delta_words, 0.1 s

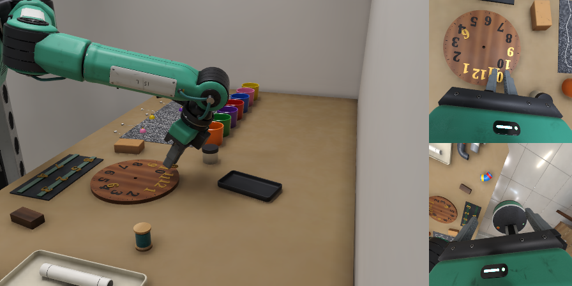R -565 135 654, 0 100 0, -96 0 -28, 110. L -103 400 838, -46 86 21, 41 0 91, 15. Camera 444, 0 39 92, 100 1 0

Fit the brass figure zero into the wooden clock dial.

R right 0 tipaway 0 L left 12 down 5 away 4 tipaway 0 close 3
